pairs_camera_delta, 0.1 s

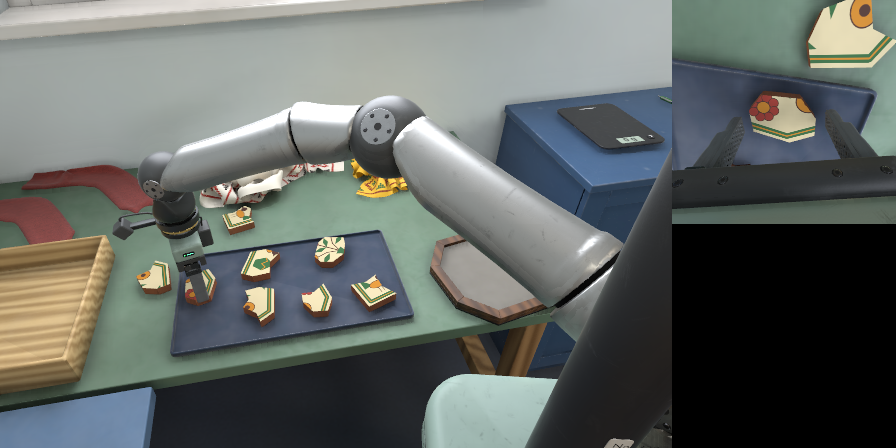R -257 99 852, 3 77 63, -40 -57 72, 85. Base. Camera 650, -3 -77 -63

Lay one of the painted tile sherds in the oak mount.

position x=+1 y=+11 z=+9 rotation rx=+0.0 ry=+0.0 rz=+0.1 | base forward=+0 left=+0 turn_left=+0.0
